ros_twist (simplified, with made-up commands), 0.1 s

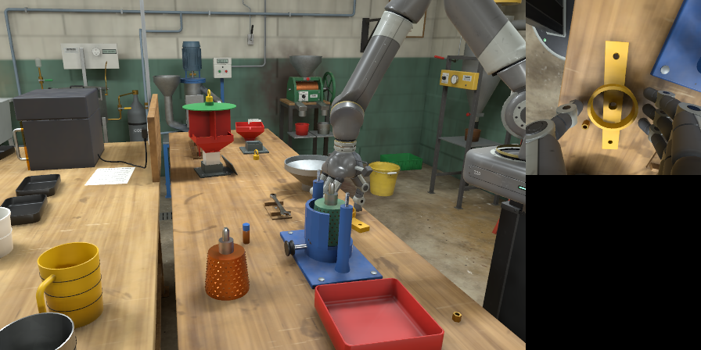R 365 -299 30, 0 0 -100, 99 12 0, 103, tips 0 -65 176, 30 59 179, 0 62 178, -30 58 178. Camera 982 648 486, -35 -89 -30, -93 37 0

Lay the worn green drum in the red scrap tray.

twist: {linear: {x: 0.000, y: 0.000, z: 0.000}, angular: {x: 0.00, y: 0.00, z: 0.00}}
gripper: {position: 0.104}
thumb: {thumb_x: 0.000, thumb_y: 0.000, thumb_z: 0.000}
index: {index_x: 0.000, index_y: 0.000, index_z: 0.000}
middle: {middle_x: 0.000, middle_y: 0.000, middle_z: 0.000}
ring: {ring_x: 0.000, ring_y: 0.000, ring_z: 0.000}
